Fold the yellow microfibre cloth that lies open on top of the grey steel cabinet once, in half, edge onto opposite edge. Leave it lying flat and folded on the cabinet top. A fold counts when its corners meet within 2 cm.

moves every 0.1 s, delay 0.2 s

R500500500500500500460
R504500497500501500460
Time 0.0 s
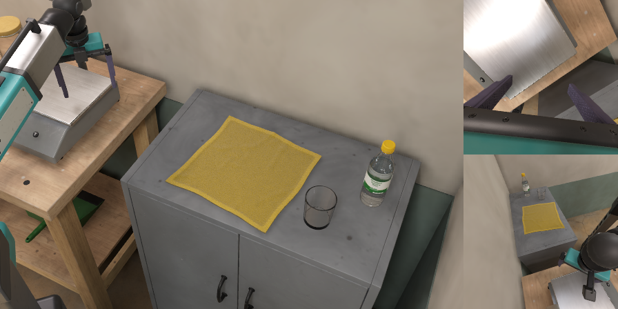C547 R394737539500600500595500532128e386673515

R509500493500502500460
R520500484500504500460
R532500475500506500460
R540500469500508500460
R542500467500509500460
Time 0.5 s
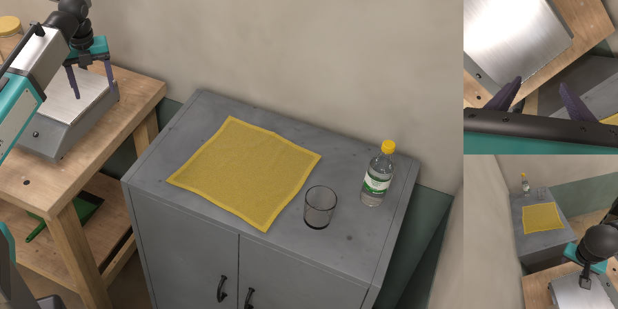C547 R400737534500600500596500527088e390673512

R541501467500509500460
R541501467500508499460
R542501467499508499500
R542501467499508500500
R541501468499508500500
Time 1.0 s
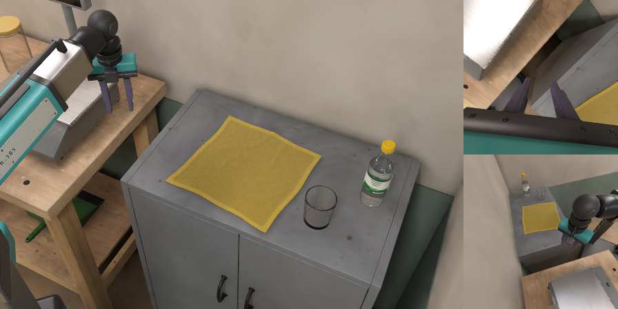C547 R424738514500600500599500511026e411673494

R541501467500509499500
R542502467500509499500
R542502467500508499500
R541502468499508500500
R541503468499509500500
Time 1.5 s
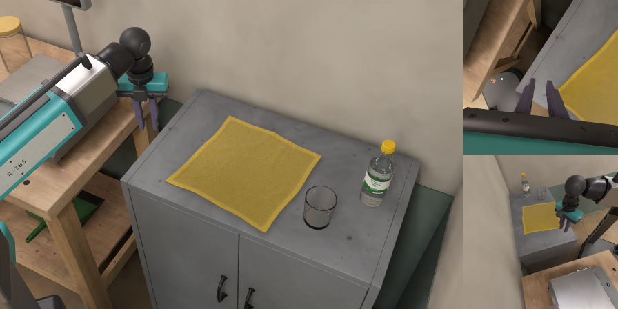C547 R446739497500600501600500495025e430674479

R541503468499509499500
R542503467500508499500
R541503467500508499500
R541504467499509500500
R541505468499509500500
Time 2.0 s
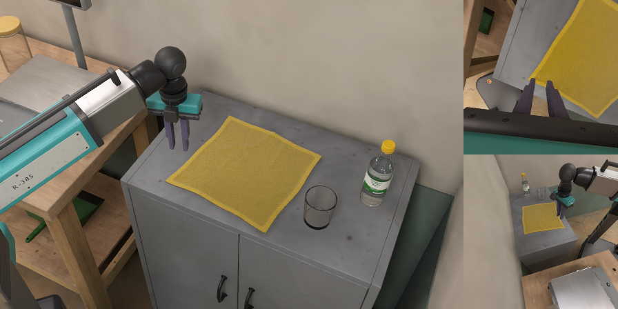C547 R468740479500600501598501480025e448675464

R541505468500508499500
R541505468500508499500
R541506468499508499500
R541507468499508500500
R541508468500509500500
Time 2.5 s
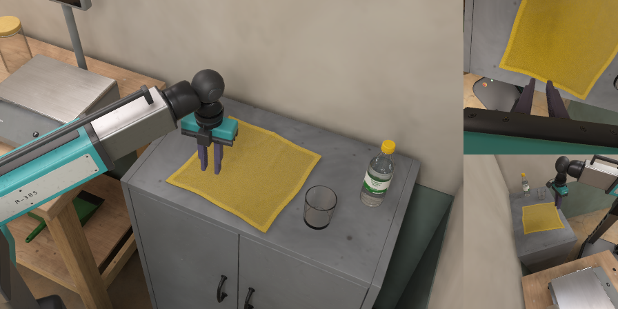C547 R490743462500600500594500465025e468677451

R541508468500509499500
R541509468499508499500
R538510470499508499500
R533511473500507500500
R525509480500505500500
